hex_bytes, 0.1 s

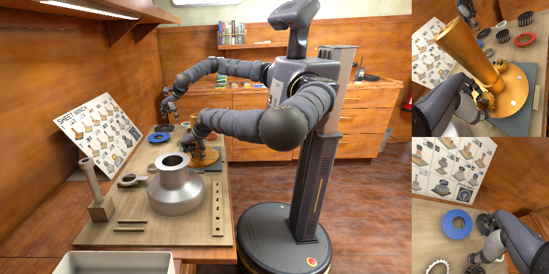R -204 377 1039, 1 100 0, -83 0 56, 53, tips 15 0 124, 15 93 126, 7 44 74, -10 41 66, -21 39 59. L -57 441 754, 6 100 6, 72 0 -69, 27, tips 15 -17 124, 15 -72 126, 7 -45 63, -10 -42 56, -22 -41 51. Base. Camera 510, -2 43 90, 100 4 0

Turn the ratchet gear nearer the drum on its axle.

8008008008008008007048008008008008008008008008008008008008008008007FA7F77BD8038027C8AC98008008008017E9801800800800800800800800800800800800800
